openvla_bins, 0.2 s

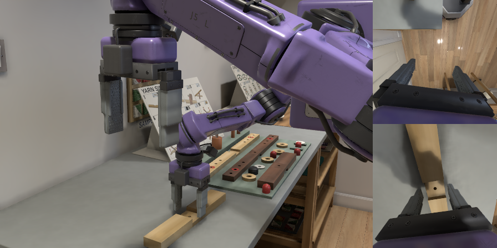R 7 216 1013, 0 97 24, 85 13 -52, 62. L -63 8 533, -1 97 24, 78 15 -60, 94. Base. Camera 490, 0 -97 -24

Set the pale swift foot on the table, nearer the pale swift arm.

128 135 130 128 128 128 168 128 128 128 128 128 128 255 128 128 128
